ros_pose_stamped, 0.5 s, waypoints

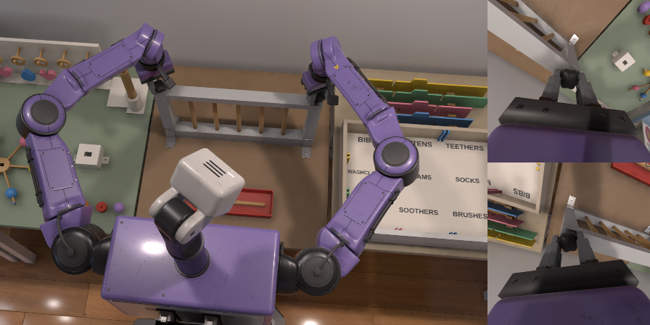R 605 -250 295, 0 0 -100, -49 87 0, 32. L 599 195 294, 0 0 -100, -49 87 0, 32. Base. Camera -187 -130 1648, 39 4 -92, 10 -100 -1
right_pose: {position: {x: 0.6048, y: -0.2501, z: 0.2947}, orientation: {x: -0.255, y: 0.967, z: 0.000, w: 0.001}}
right_gripper: {position: 0.0321}
left_pose: {position: {x: 0.5992, y: 0.1955, z: 0.2942}, orientation: {x: -0.254, y: 0.967, z: 0.002, w: 0.002}}
left_gripper: {position: 0.0322}
base: {forward: 0.0000, left: 0.0000, turn_left: 0.000}

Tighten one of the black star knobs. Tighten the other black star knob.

right_pose: {position: {x: 0.6050, y: -0.2503, z: 0.2954}, orientation: {x: -0.498, y: 0.867, z: -0.002, w: 0.005}}
right_gripper: {position: 0.0521}
left_pose: {position: {x: 0.5979, y: 0.1934, z: 0.2948}, orientation: {x: -0.501, y: 0.865, z: 0.002, w: 0.001}}
left_gripper: {position: 0.0482}
